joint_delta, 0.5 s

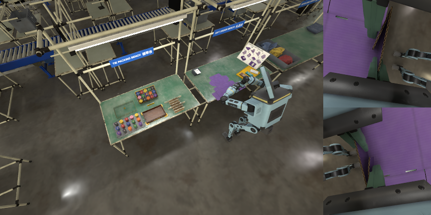R joints 78 28 -57 103 68 -93 -28, 480 -81 855, 0 30 -95, 100 -1 0, 0. L joints 87 22 -75 102 69 -77 -16, 455 -14 839, 1 -38 -93, -100 -1 -1, 3. Torso joints 416. Base. Camera -235 1539 2548, 48 -20 -85, -43 -90 -4

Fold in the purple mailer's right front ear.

R536497537501541456562500 L499498499493504500494498 B500500500
